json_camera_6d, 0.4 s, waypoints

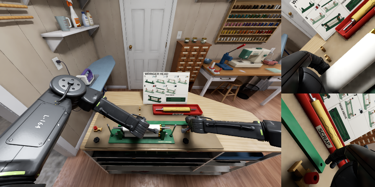R 340 225 649, 34 72 60, 1 -65 76, 57, tips 12 4 104, 20 74 105, 5 74 105, -8 34 56, -18 33 50. L 8 216 587, 0 76 64, 0 64 -76, 33, tips 12 -17 104, 20 -62 105, 5 -63 105, -8 -34 48, -18 -35 43. Base. Camera 667, 0 -76 -65
{"right": {"position": [0.340, 0.225, 0.649], "rotation": [-0.939, 0.257, 0.227, 0.008, -0.646, 0.764], "gripper": 0.057, "thumb": [0.012, 0.004, 0.104], "index": [0.020, 0.074, 0.105], "middle": [0.005, 0.074, 0.105], "ring": [-0.008, 0.034, 0.056], "little": [-0.018, 0.033, 0.050]}, "left": {"position": [0.008, 0.216, 0.587], "rotation": [1.000, 0.004, -0.002, -0.004, 0.644, -0.765], "gripper": 0.033, "thumb": [0.012, -0.017, 0.104], "index": [0.020, -0.062, 0.105], "middle": [0.005, -0.063, 0.105], "ring": [-0.008, -0.034, 0.048], "little": [-0.018, -0.035, 0.043]}, "base": [0.000, 0.000, 0.000]}

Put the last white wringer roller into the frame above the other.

{"right": {"position": [0.340, 0.225, 0.648], "rotation": [-0.941, 0.254, 0.224, 0.007, -0.647, 0.763], "gripper": 0.058, "thumb": [0.013, 0.003, 0.104], "index": [0.020, 0.073, 0.105], "middle": [0.005, 0.074, 0.105], "ring": [-0.008, 0.034, 0.055], "little": [-0.018, 0.033, 0.048]}, "left": {"position": [0.007, 0.241, 0.607], "rotation": [1.000, 0.008, -0.011, -0.014, 0.643, -0.765], "gripper": 0.018, "thumb": [0.015, -0.040, 0.098], "index": [0.019, -0.049, 0.102], "middle": [0.004, -0.052, 0.102], "ring": [-0.008, -0.035, 0.047], "little": [-0.018, -0.034, 0.044]}, "base": [0.001, -0.001, 0.000]}
